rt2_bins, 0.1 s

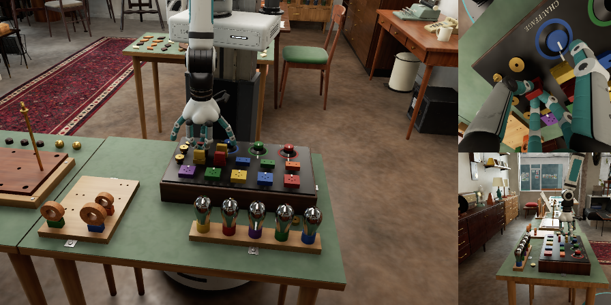R 428 104 105, -1 -1 -100, 98 19 -1, 12, tips 0 -16 145, 89 -29 145, 7 11 147, -7 11 147, -89 -29 145. Base. Camera 1265 424 633, -82 -23 -53, -29 96 3

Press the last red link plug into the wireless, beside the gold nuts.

0 129 129 135 128 128 128 236 128 128 128 128 128 128 129 129 128 127 129 128 128 128 128 128 128 128
